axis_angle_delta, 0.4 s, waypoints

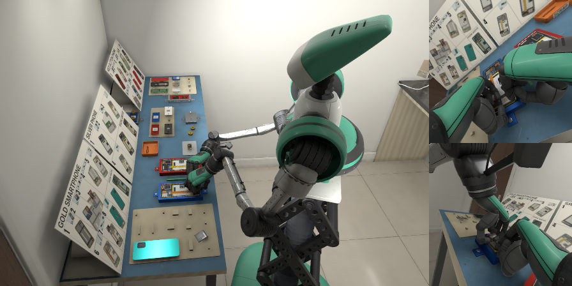R 425 -5 882, -8 66 -74, 45 69 57, 0, tips 21 44 80, 17 48 124, 6 44 74, -10 40 66, -22 39 59. L 415 32 868, 0 1 -100, -92 -38 -1, 5, tips 17 -32 106, 18 -62 108, 7 -44 66, -10 -41 59, -22 -41 54. Base. Camera 88 1031 1941, 19 -76 -62, -97 -26 2

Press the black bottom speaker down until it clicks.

right position: 0.0 0.1 -0.2; rotation: -0.80 0.58 -0.19 0.2; thumb: 0.0 0.0 0.0; index: -0.1 0.3 0.1; middle: 0.0 0.0 0.0; ring: 0.0 0.0 0.0; little: 0.0 0.0 0.0
left position: 0.0 0.0 0.1; rotation: -0.83 -0.32 -0.46 0.2; gripper: 0.8; thumb: 0.0 0.3 0.0; index: 0.0 -0.2 0.0; middle: 0.0 0.0 0.0; ring: 0.0 0.0 0.0; little: 0.1 0.0 0.0
base: 0.0 0.0 0.0
